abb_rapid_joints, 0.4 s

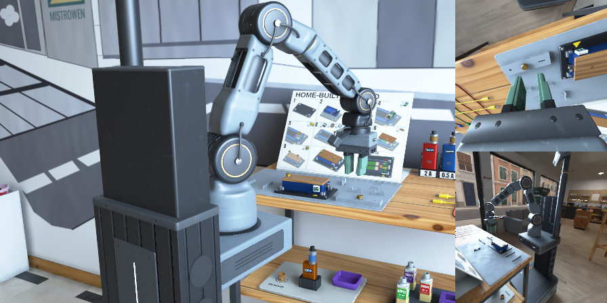R joints 24 14 117 1 49 -27, 416 -153 945, 0 1 -100, -6 100 1, 24. Torso joints 468. Base. Camera -756 -711 1281, 74 64 -21, 65 -76 -3
MoveAbsJ [23.6,14.0,117.1,0.9,49.0,-27.4], vmax, fine, tool0;
g_MoveTo 23.6;
Set_torso [468.5];
Set_base [0.0,0.0,0.0];

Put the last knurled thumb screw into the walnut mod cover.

MoveAbsJ [25.3,20.0,117.7,0.4,42.3,-35.5], vmax, fine, tool0;
